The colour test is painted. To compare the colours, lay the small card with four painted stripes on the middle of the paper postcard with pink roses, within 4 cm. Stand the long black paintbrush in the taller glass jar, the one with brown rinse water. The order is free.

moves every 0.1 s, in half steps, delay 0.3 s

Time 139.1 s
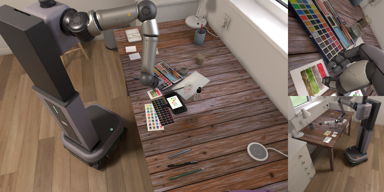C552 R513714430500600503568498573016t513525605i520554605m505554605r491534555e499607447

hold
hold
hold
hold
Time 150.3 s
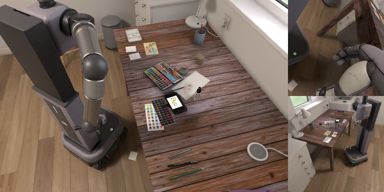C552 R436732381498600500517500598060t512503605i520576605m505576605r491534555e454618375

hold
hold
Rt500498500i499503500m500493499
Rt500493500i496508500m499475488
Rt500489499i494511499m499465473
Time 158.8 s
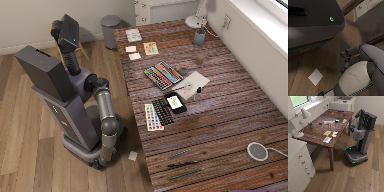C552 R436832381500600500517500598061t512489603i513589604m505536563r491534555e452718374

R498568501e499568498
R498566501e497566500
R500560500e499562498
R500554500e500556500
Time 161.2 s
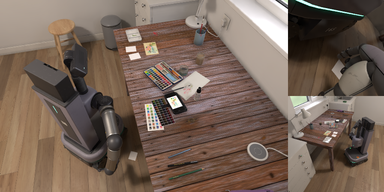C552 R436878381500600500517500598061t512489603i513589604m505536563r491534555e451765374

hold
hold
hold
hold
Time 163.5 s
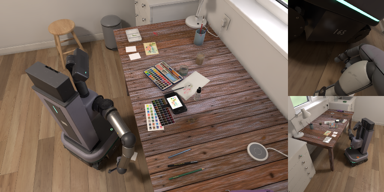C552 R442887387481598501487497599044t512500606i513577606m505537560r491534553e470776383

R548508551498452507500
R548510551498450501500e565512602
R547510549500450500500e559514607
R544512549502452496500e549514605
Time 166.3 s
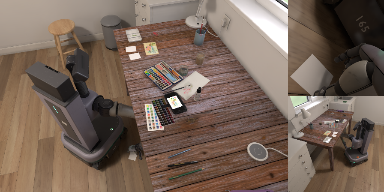C552 R467900413500600500403500526044t512500606i513577606m505537557r491535551e498786434

R500532497
R499530498
R500520500
hold
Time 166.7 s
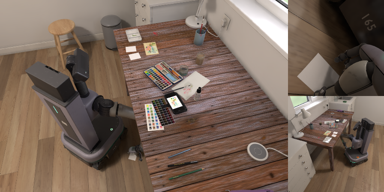C552 R467903411500600500403500526044t512500606i513577606m505537557r491535551e497790434

R500504500
hold
hold
hold
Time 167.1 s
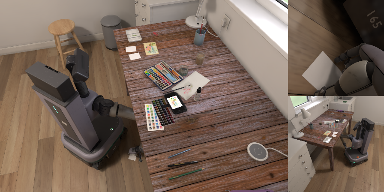C552 R467907411500600500403500526044t512500606i513577606m505537557r491535551e496794434

R500504503t500502500i500498500
Rt501504500i501496500m500501498r500500498
Rt501505500m500500498
R500504503t500506501i500495501m500500497
R500504503t500507501i500494500r500501498
Rm500500498
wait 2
Rm500501499r500500499
hold
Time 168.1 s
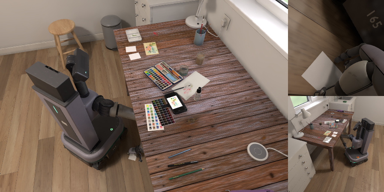C552 R467907411500600499403500526044t512500605i513577606m505537554r491536548e496795434

hold
Rt500511500i500490500
R501502502t501513500i501489500
hold
R500502503t501511500i501491500
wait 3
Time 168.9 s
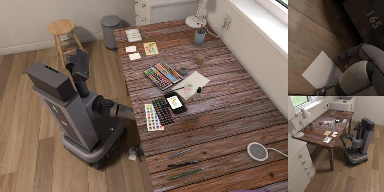C552 R467907411500600499403500526038t513504605i513572606m505538553r491536547e496794434

Rt500507500
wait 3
R501500502
R501498502
R500496500
R500494500
R500490500
R500486500
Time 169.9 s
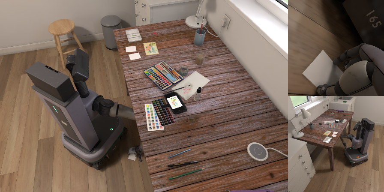C552 R467907412500600499404500526031t513509605i513568606m505538553r491536547e496794434

R500484500
R500486500t500487496i499510492m500499510r500498508
R500488500t500493491i499504486
Rt499498486
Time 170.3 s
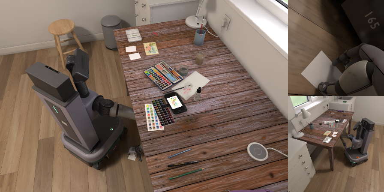C552 R467905412500600500403500526025t513514605i514565606m505538553r491536547e497793434

Rt500503493i500504500m500500502
Rt499504498i500498500m500500499r500500499
Rt500500497i500499498m499500500r500500501
Rt500499500i500498498m499500500r500500501
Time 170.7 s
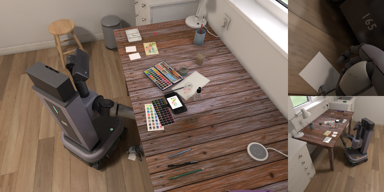C552 R467904412500600500403500526031t513509595i513569593m505537562r491534555e497791434

Rt500502499i500497499m500500498r500500499
Rt500498499i500500499m501500500r501500500
Rt500496500i500504501
Rr500500501
Rm500500501
hold
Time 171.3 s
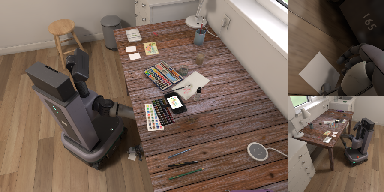C552 R467904412500600500403500526029t513510593i513567593m505537561r492534555e497791434

Ri500501500
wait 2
R496504480502500506500
R492508462503500510500
R493516461503500513500
R498520476503500513500
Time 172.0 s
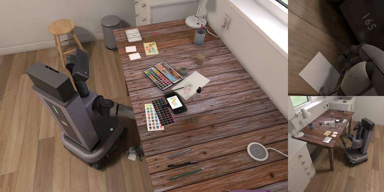C552 R467904412500600500403500526036t513506594i513573595m506536562r492534555e497791434

R499522490
R500518497
R500514500
hold
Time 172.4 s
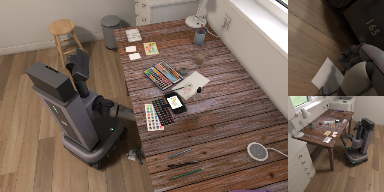C552 R466906406493600501404493526036t513506594i513573595m506536562r492534555e495796433

R497504503
R493502501
R491500502
R491500502
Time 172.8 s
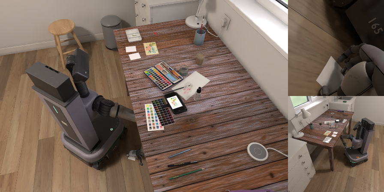C552 R466909406492600502404492526036t513506594i513573595m506536562r492534555e494800433

R494502502500500497500
R496502501498500494500
R497504500498500491500
R498504501498500491500t500501500
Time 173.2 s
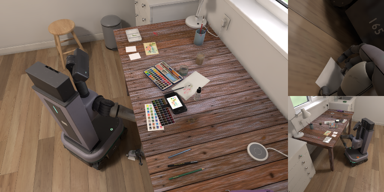C552 R465909407492600502404492526036t513506594i513573595m506536562r492534555e494800434

R498504501
hold
hold
hold
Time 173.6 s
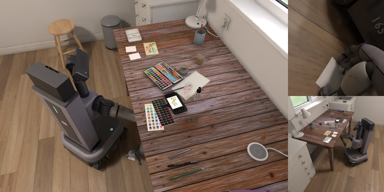C552 R465909407497600501403497526036t513506594i513573595m506536562r492534555e494799433

R498502501500500500500t500503499i500496497
R498502501499500498500t500505497i500495497
Ri500495497
Rt501505498i501496499
Ri501496500
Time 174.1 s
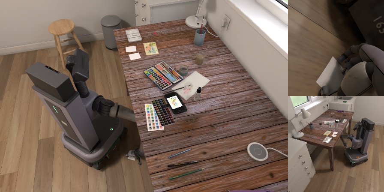C552 R465910407498600501403498526034t513507593i513570593m506536562r492534555e494799433

Ri500499500
Rt500505499i500496499m500500498r500500498
Rt500501500i500499500m499500500r501500500
Rt500502499i501496499m500500499r500500499
Rt500499500i500499500m500500501r500500501
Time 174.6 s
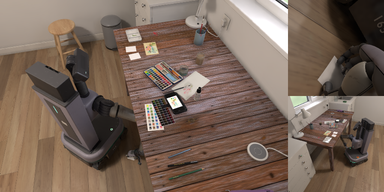C552 R465910407498600500403498526026t513512591i514565592m506536562r492534555e494799433

Rt500502500i500497500m500500499r499500500
R500500500t500500501i499502501m500500501r500500501
R500498500
R500492500500506497500i500502500
R498486501499508496500
R496484511499508496500
R492486525499506496500
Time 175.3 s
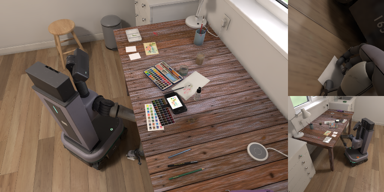C552 R465910407498600500403498526022t513515591i513563592m505536562r492534555e494799433

R490494535499502496500
R488502539499500496500
R490508529e501500504
R493514516
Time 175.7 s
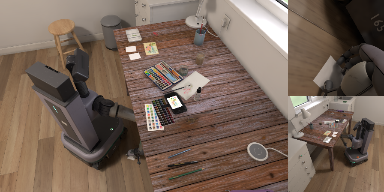C552 R465908408500600500404500529022t513515591i514563591m505536562r492534555e495796432

R495514507
R498514501
hold
R500504500
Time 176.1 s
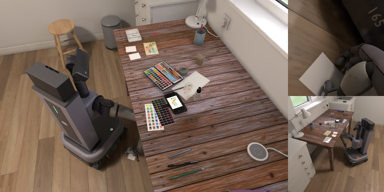C552 R463909413502600499405503530022t513515591i514563591m505536562r492534555e496795433

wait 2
Rt501506500i500496501
R501504502
hold
Ri500495501
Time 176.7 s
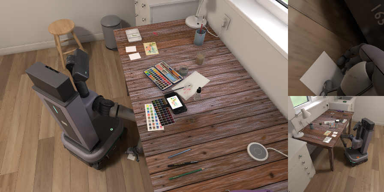C552 R463911413502600499405502530022t513515591i514563591m505536562r492534556e495797433

hold
R504504499t500499500
Rt499496499i500495500
hold
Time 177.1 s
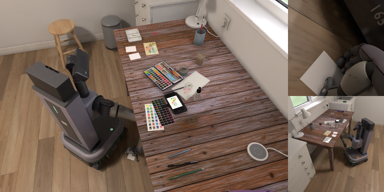C552 R462910413502600499405502530016t514520591i514561591m505536562r492534555e495797433

Rt500497500i501495500
Rt500501500i500499500
Rt500504500i500498500m500500499r500500499
Rt501506499i501496499m500500497r500500497
Rt501507499i501494499
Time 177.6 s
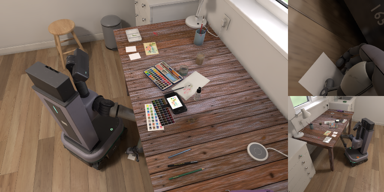C552 R462911413502600499405502530018t514517590i514558591m505536562r492534555e495797433

Rm500500497
Rt500504499i500495499m500500497r500500498
Rt500503499i500496499r500500498
Rt500503499i500496499m500500497r500500498
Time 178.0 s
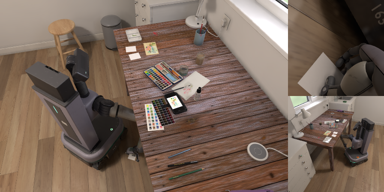C552 R463911413502600499405502530011t514523589i515556590m505537560r492534553e495797433

Rt500503500i500496500r500500498
Ri500496500m500500497r500500498
Rt500502500r500500498
Rt500501500i500498501m500500498r500501498
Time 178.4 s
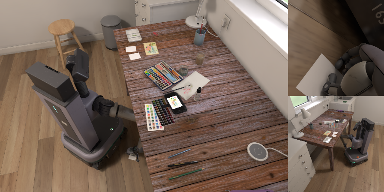C552 R463911413502600499405502530005t514527588i515552589m505537556r492534551e495797433

Rm500501499
Rt500499501i500500501m500501501r500501500
Ri500500501m500500502r500500502
Rm500500503r500500503
R500498500t500497502i499502502m500499503
R500490500t499490504i498510504m500500504r500500503
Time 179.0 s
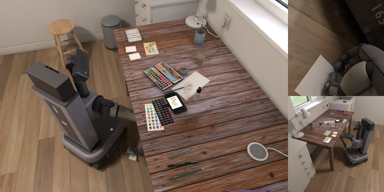C552 R463911413502600499405502530002t514529589i515549590m505537554r492535548e495797433

R500484500t498481506i497520505m500500502r500499504
R501478502t498480504i497521504m500500502r500499504
R503480497i499518501m500500504
R506484492500498503500t500493499i500508500
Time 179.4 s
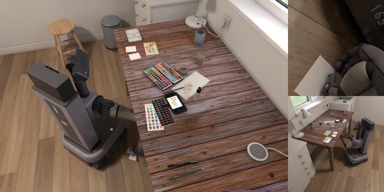C552 R463910413502600499405503530009t514524592i514554592m505537558r492535552e495797433

R508490488501496504500i500502500
R511492485501496504500
R513494484501496504500
R513496484501496504500
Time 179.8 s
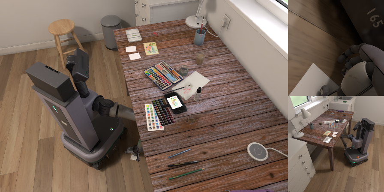C552 R463907413502600499404502529036t513507594i513574595m505537562r492534555e496794432

R513496484502494506500
R513496484502494506500
R513496484501494507500
R513496484
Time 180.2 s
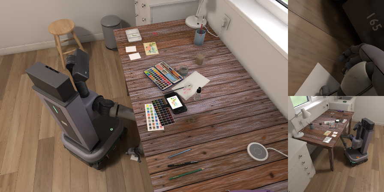C552 R465907410499600500404499527036t513506594i512573595m505537562r492534555e496794433

R510496487501496504500
hold
hold
R502498499
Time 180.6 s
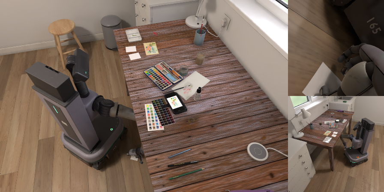C552 R467906408496600501403496524036t513506594i512573595m505537562r492534555e496796434

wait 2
R507500499500500503500
R516500500
R519504497
R520508496
